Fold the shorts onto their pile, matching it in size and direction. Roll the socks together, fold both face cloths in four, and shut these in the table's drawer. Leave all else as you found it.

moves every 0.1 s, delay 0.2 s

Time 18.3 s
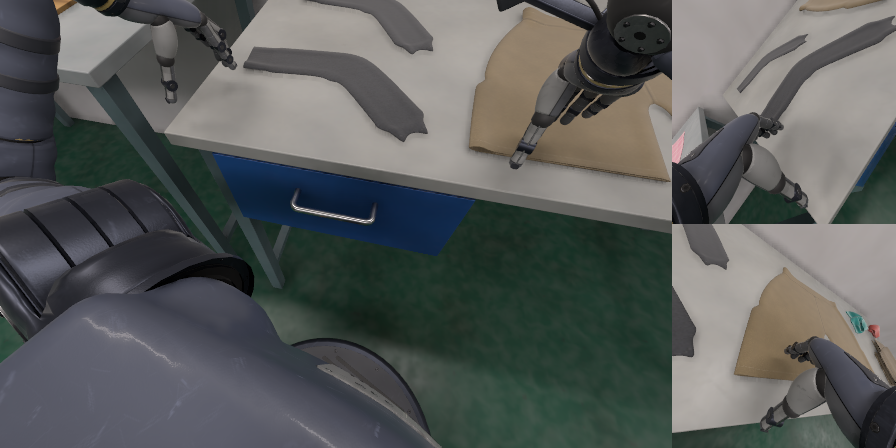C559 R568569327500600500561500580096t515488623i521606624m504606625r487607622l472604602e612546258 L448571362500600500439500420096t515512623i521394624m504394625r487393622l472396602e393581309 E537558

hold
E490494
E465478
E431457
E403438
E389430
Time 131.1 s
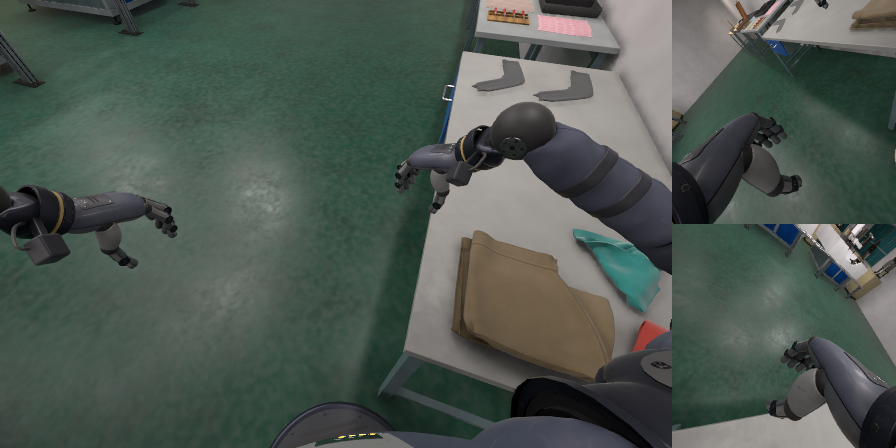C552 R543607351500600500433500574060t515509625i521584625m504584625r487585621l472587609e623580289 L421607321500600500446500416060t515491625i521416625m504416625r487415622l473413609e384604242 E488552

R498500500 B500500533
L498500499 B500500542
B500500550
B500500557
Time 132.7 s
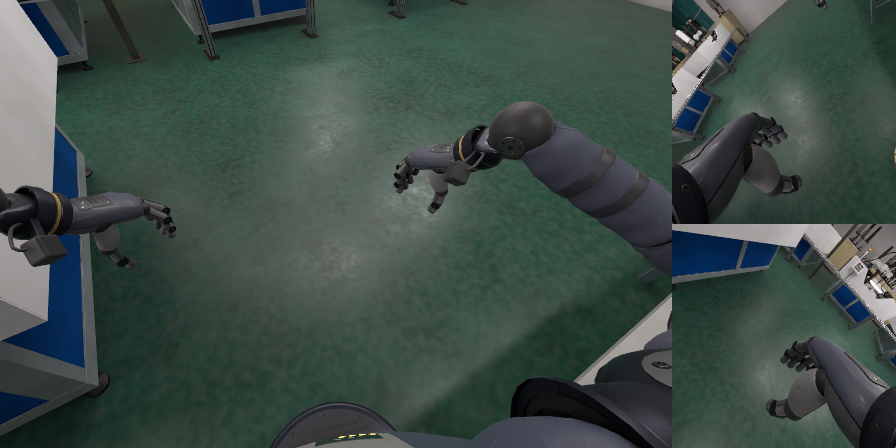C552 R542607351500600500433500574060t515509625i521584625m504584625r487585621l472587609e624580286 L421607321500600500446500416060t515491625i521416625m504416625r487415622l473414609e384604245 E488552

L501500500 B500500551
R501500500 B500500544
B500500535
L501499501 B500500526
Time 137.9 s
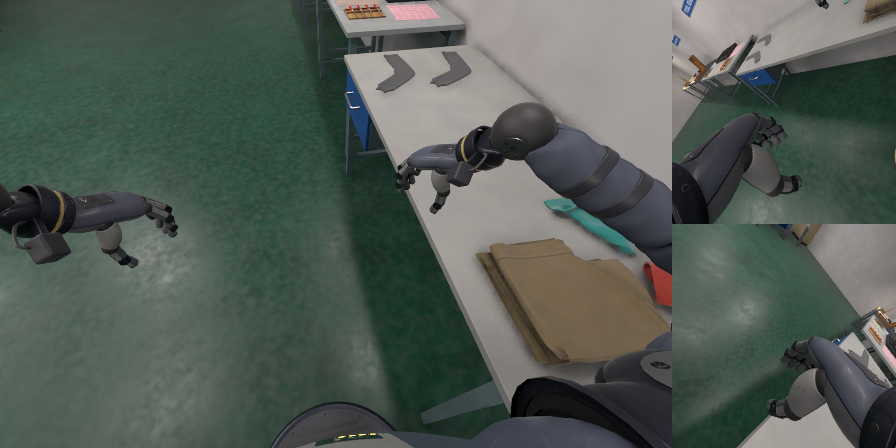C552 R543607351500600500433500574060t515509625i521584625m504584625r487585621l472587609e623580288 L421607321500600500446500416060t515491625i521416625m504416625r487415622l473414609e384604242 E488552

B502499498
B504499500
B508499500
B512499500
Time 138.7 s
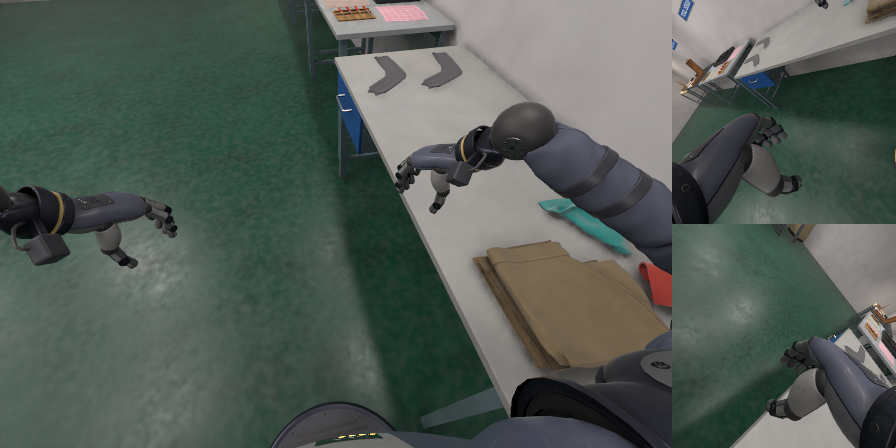C552 R543607351500600500433500574060t515509625i521584625m504584625r487585621l472587609e622580288 L421607321500600500446500416060t515491625i521416625m504416625r487415622l473414609e384604241 E488552

B530500507
B533500506
B537500506
B540500506
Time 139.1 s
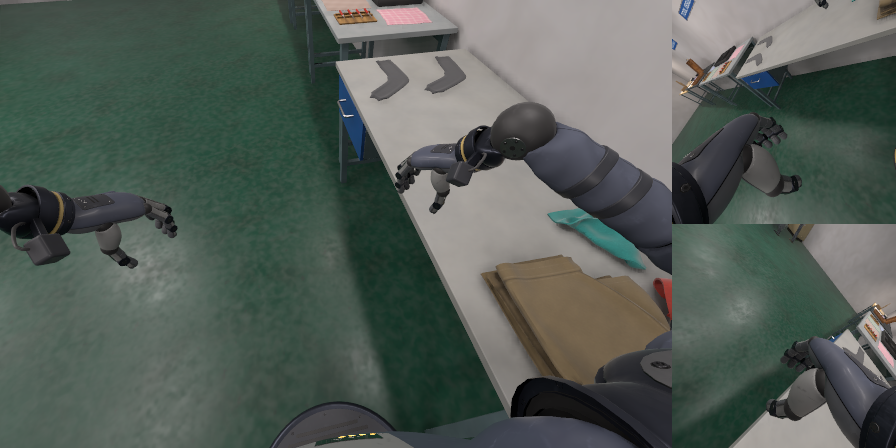C552 R543607351500600500433500574060t515509625i521584625m504584625r487585621l472587609e623580287 L421607321500600500446500416060t515491625i521416625m504416625r487415622l473414609e384604241 E488552

B543500506
B546501506
B549501506
B552501504
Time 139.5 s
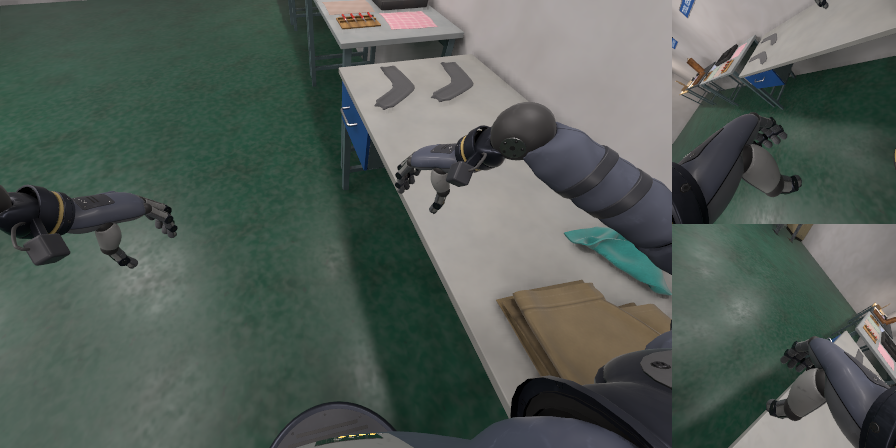C552 R543607351500600500433500574060t515509625i521584625m504584625r487585621l472587609e623580286 L421607321500600500446500416060t515491625i521416625m504416625r487415622l473414609e384604240 E488552

B554501503
B557501503
B559501502
B561501501
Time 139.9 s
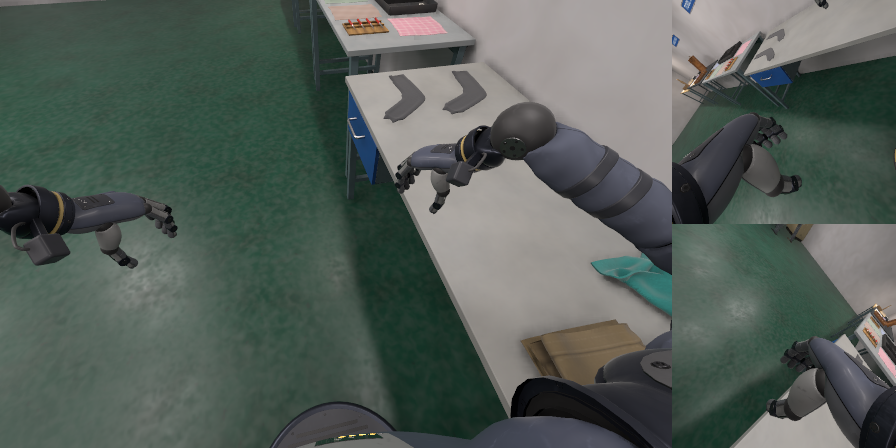C552 R543607351500600500433500574060t515509625i521584625m504584625r487585621l472587609e622580289 L421607321500600500446500416060t515491625i521416625m504416625r487415622l473414609e384604243 E488552

B563501501
B566501500
B567501499
B569501499
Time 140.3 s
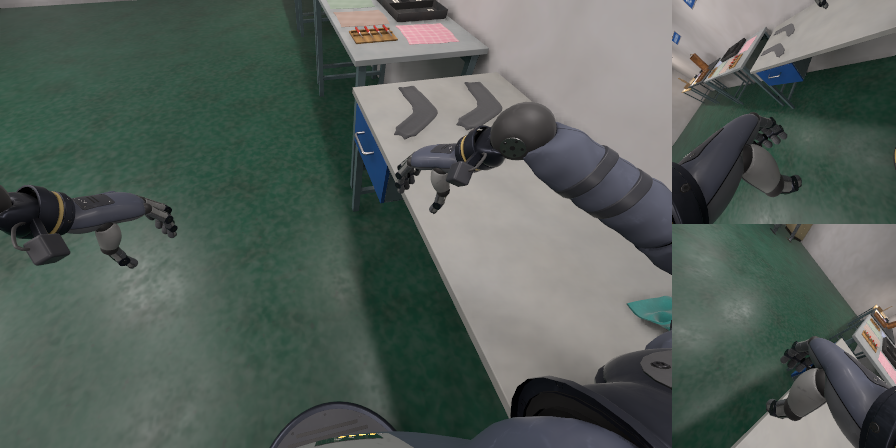C552 R543607351500600500433500574060t515509625i521584625m504584625r487585621l472587609e623580285 L421607321500600500446500416060t515491625i521416625m504416625r487415622l473414609e384604239 E488552

B570501499
B571501498
B572500498
B573500498
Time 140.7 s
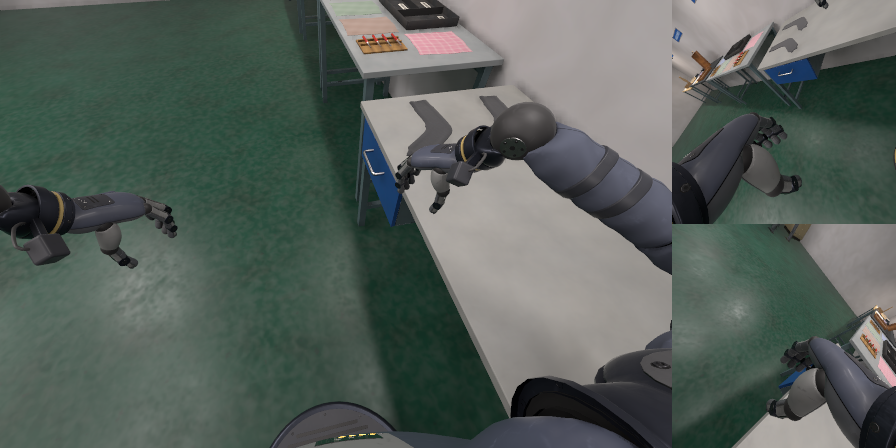C552 R543607351500600500433500574060t515509625i521584625m504584625r487585621l472587609e623580285 L421607321500600500446500416060t515491625i521416625m504416625r487415622l473414609e385604239 E488552

B574500499
B574500500
B574500500
B574500500
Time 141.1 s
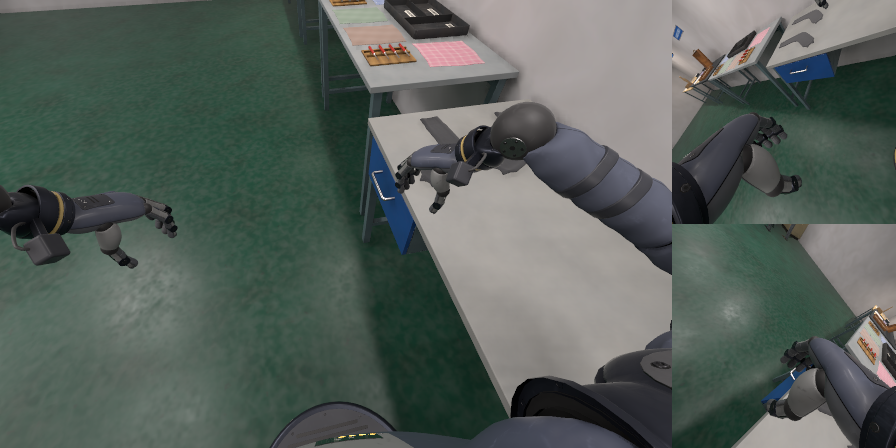C552 R543607351500600500433500574060t515509625i521584625m504584625r487585621l472587609e623580285 L421607321500600500446500416060t515491625i521416625m504416625r487415622l473414609e385604238 E488552

B574500500
B574500501
B574500501
B573500500
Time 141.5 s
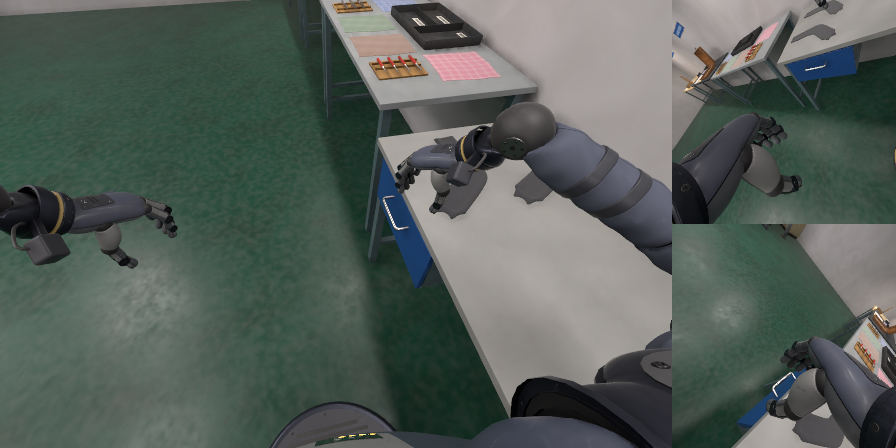C552 R543607351500600500433500574060t515509625i521584625m504584625r487585621l472587609e623580285 L421607321500600500446500416060t515491625i521416625m504416625r487415622l473414609e385604238 E488552

B572500500
B571500500
B569500500
B568500500
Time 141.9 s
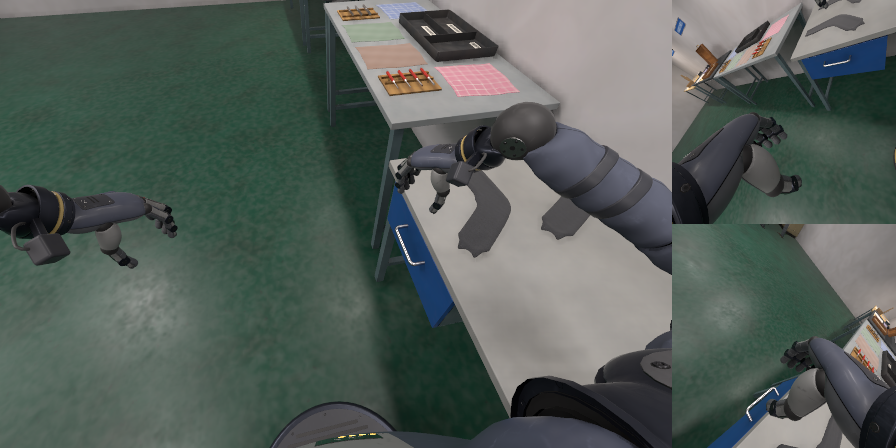C552 R543607351500600500433500574060t515509625i521584625m504584625r487585621l472587609e623580285 L421607321500600500446500416060t515491625i521416625m504416625r487415622l473414609e385604238 E488552

B567501501
B565501501
B562500499
B560500498
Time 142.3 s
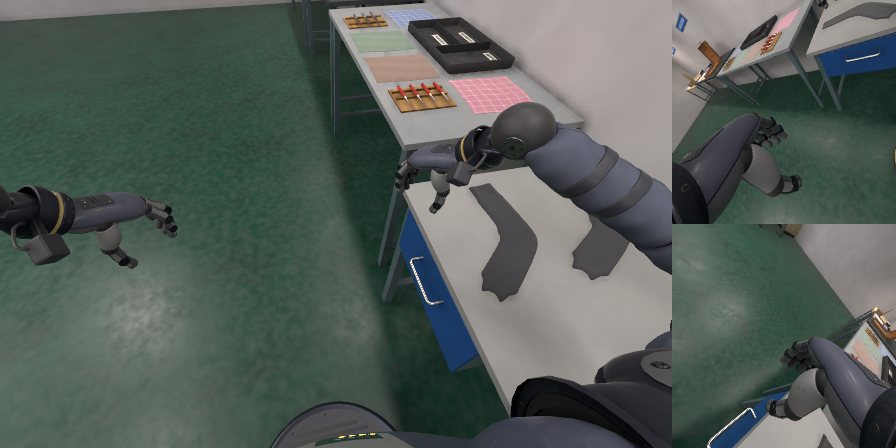C552 R543607351500600500433500574060t515509625i521584625m504584625r487585621l472587609e623580285 L421607321500600500446500416060t515491625i521416625m504416625r487415622l473414609e384604239 E488552

B558500499
B556500500
B554500500
B551500500
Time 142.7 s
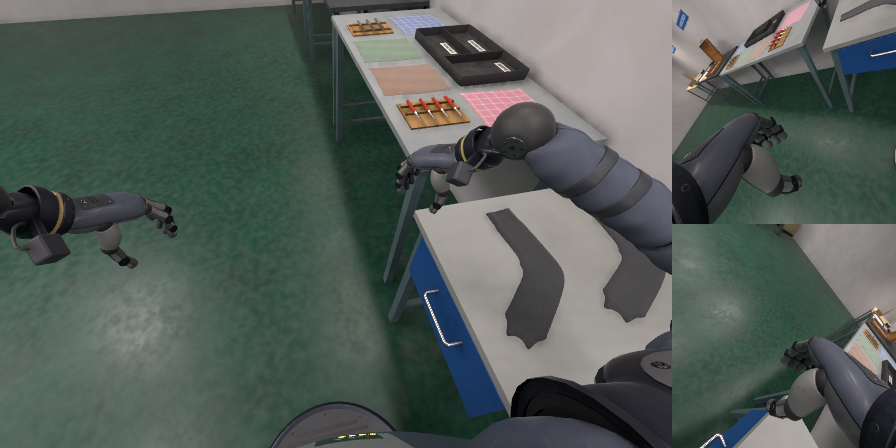C552 R543607351500600500433500574060t515509625i521584625m504584625r487585621l472587609e622580289 L421607321500600500446500416060t515491625i521416625m504416625r487415622l473414609e384604242 E488552

B548500500
B545500500
B542500500
B538500500
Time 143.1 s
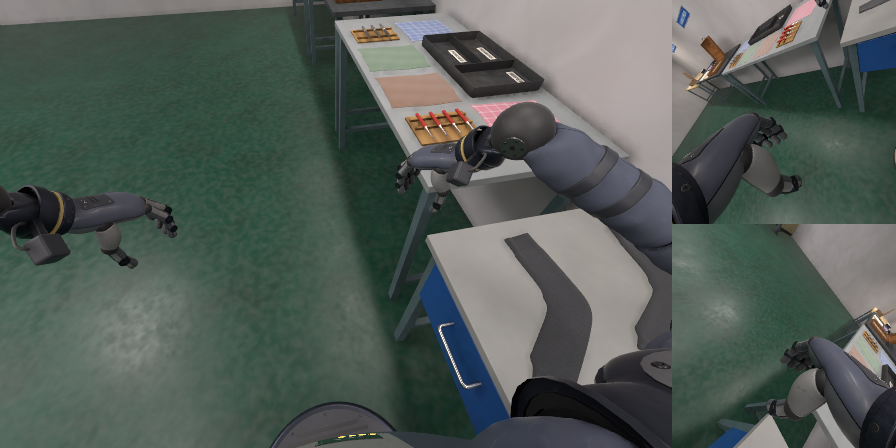C552 R543607351500600500433500574060t515509625i521584625m504584625r487585621l472587609e623580288 L421607321500600500446500416060t515491625i521416625m504416625r487415622l473414609e384604242 E488552

B535500501
B532500501
B529500500
B525500500
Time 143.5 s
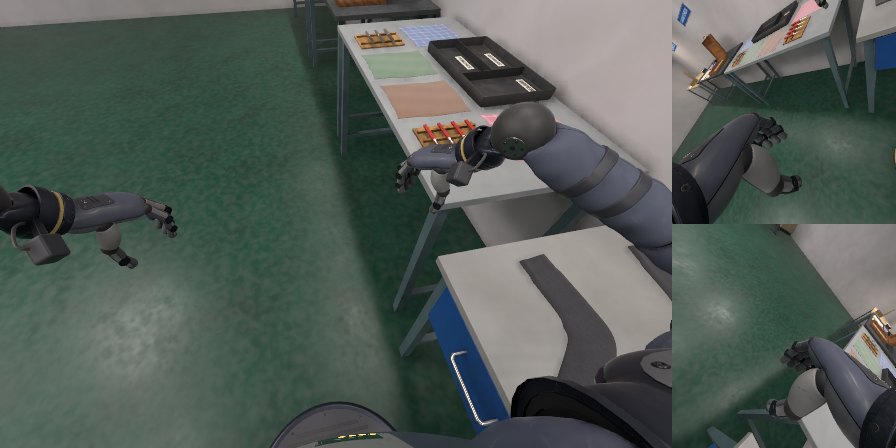C552 R543607351500600500433500574060t515509625i521584625m504584625r487585621l472587609e623580287 L421607321500600500446500416060t515491625i521416625m504416625r487415622l473414609e384604240 E488552

B521500500
R500499499 B518500500
B514500500
B510500500
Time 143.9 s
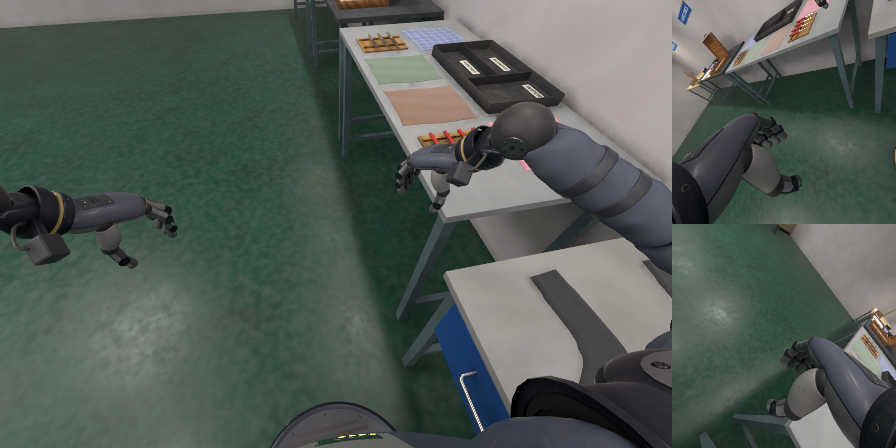C552 R543607351500600500433500574060t515509625i521584625m504584625r487585621l472587609e623580287 L421607321500600500446500416060t515491625i521416625m504416625r487415622l473414609e384604241 E488552

B507500501
hold
B501500498
B502500492
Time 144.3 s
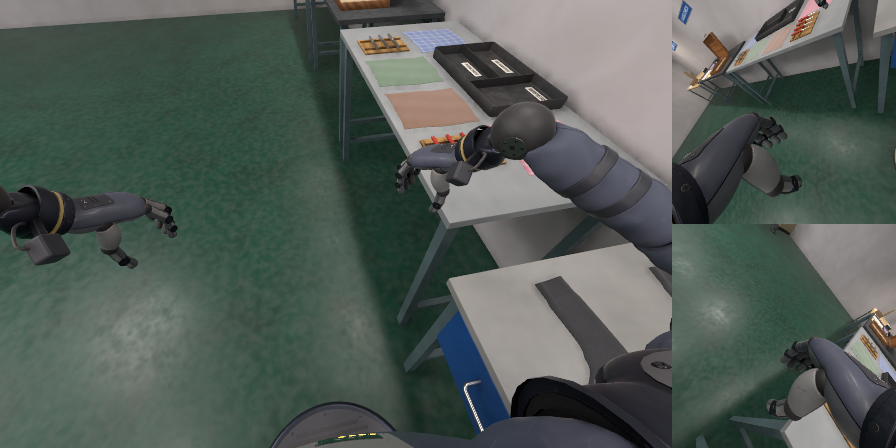C552 R543607351500600500433500574060t515509625i521584625m504584625r487585621l472587609e622580288 L421607321500600500446500416060t515491625i521416625m504416625r487415622l473414609e384604242 E488552

B504500484
B505500477
R501501501 B506500470
L501500501 B508500464
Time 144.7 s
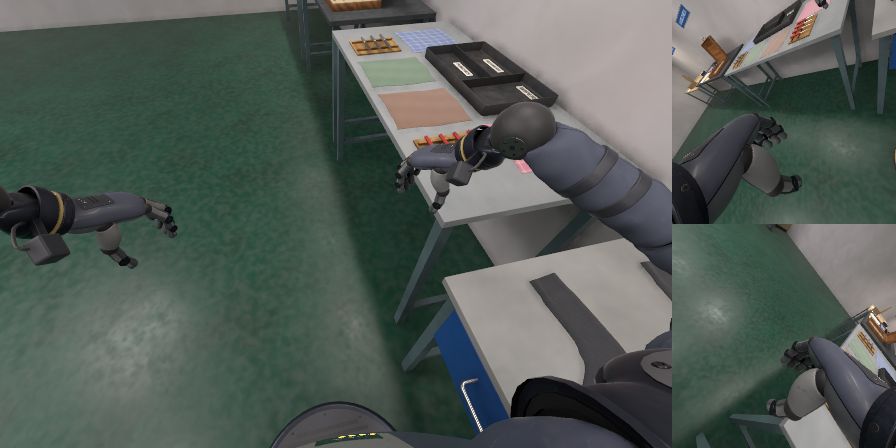C552 R543607351500600500433500574060t515509625i521584625m504584625r487585621l472587609e623580289 L421607321500600500446500416060t515491625i521416625m504416625r487415622l473414609e384604243 E488552

B510500458
R501500500 B512500452
B513500446
L501500501 B514499440
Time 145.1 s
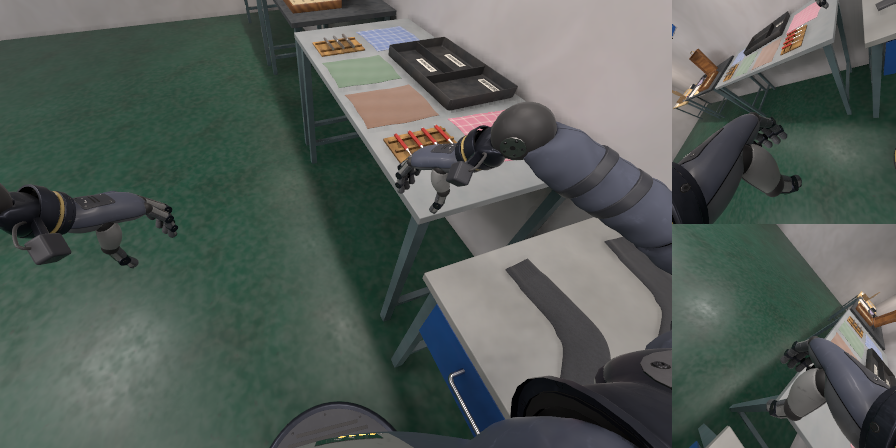C552 R543607351500600500433500574060t515509625i521584625m504584625r487585621l472587609e623580289 L421607322500600500446500416060t515491625i521416625m504416625r487415622l473414609e384604243 E488552

B515499435
B516499432
B517499429
B518499425
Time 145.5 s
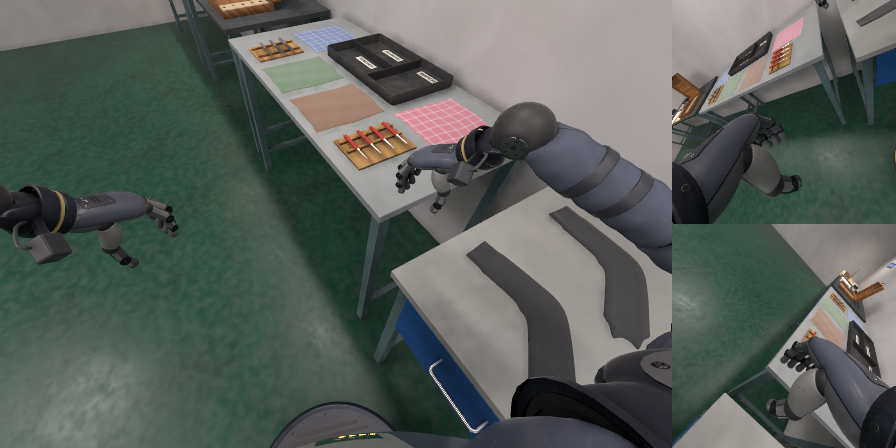C552 R543607351500600500433500574060t515509625i521584625m504584625r487585621l472587609e623580289 L421607322500600500446500416060t515491625i521416625m504416625r487415622l473414609e384604243 E488552

R501500500 B518499422
B519499419
B519499417
B519498416
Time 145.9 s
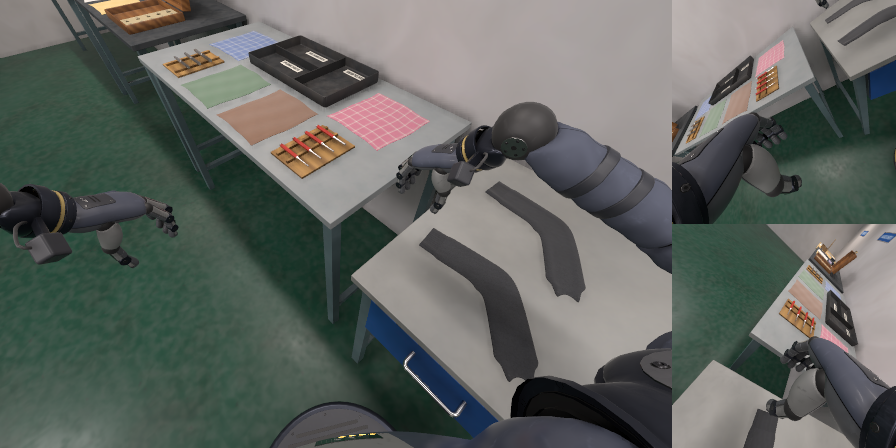C552 R543607351500600500433500574060t515509625i521584625m504584625r487585621l472587609e621580291 L422607321500600500446500416060t515491625i521416625m504416625r487415622l473414609e384604238 E488552

L501500500 B520498416
B520498418
B519498419
B519498420
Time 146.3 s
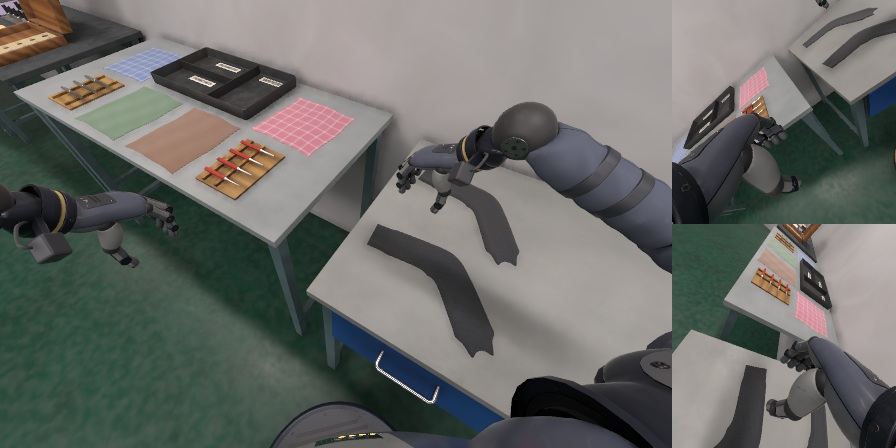C552 R543607351500600500433500574060t515509625i521584625m504584625r487585621l472587609e623580288 L422607322500600500446500416060t515491625i521416625m504416625r487415622l473414609e384604243 E488552

L500499499 B519498422
B518498425
B517499429
B516499433
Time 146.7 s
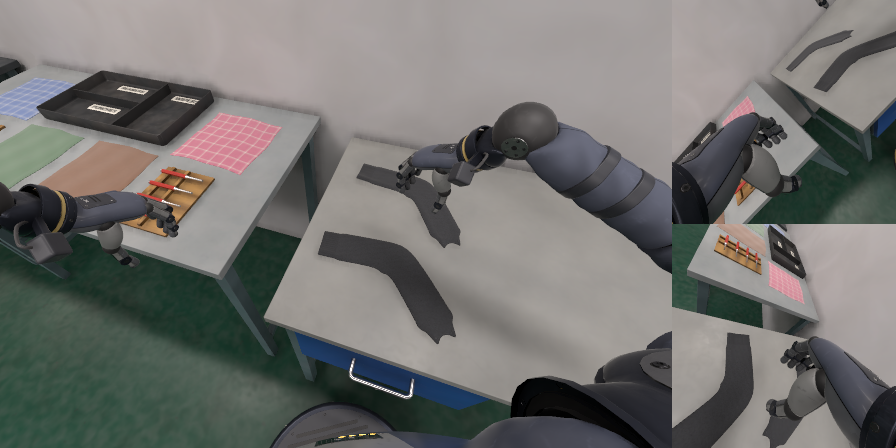C552 R543607351500600500433500574060t515509625i521584625m504584625r487585621l472587609e623580288 L422607322500600500446500416060t515491625i521416625m504416625r487415622l473414609e384604243 E488552

B515499436
B514499440
B513499446
R499500500 B511499452
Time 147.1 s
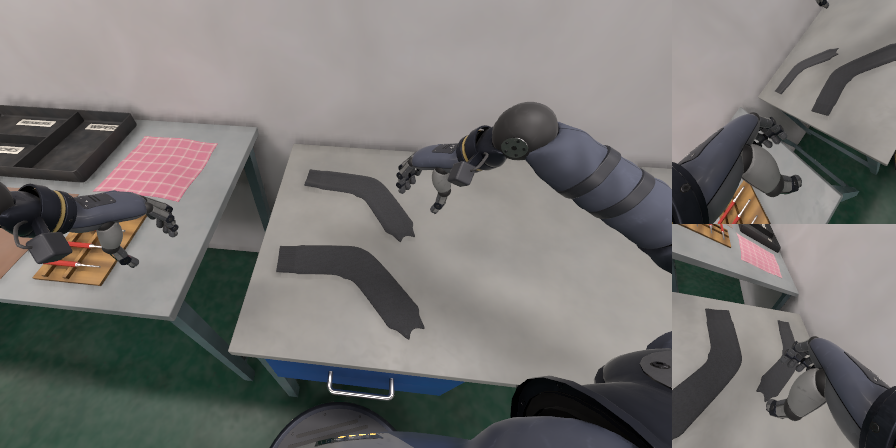C552 R543607351500600500433500574060t515509625i521584625m504584625r487585621l472587609e623580288 L422607322500600500446500416060t515491625i521416625m504416625r487415622l473414609e384604243 E488552

L499500499 B510499458
B509499463
B507499470
B505499477
